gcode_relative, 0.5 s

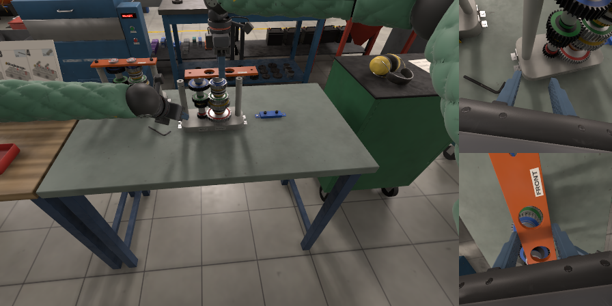R 865 -48 233, -1 0 -100, -100 -2 1, 51. L 798 109 107, 64 -30 -71, -42 -91 0, 46. Base. Head -6 45. Camera 146 -6 576, 69 -7 -72, -10 -100 0

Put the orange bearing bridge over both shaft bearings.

T1 G91 G1 X18.5 Y35.5 Z-3.9 A0.2 B-0.1 C-0.6 S41.4
T2 G91 G1 X-0.3 Y-0.4 Z0.3
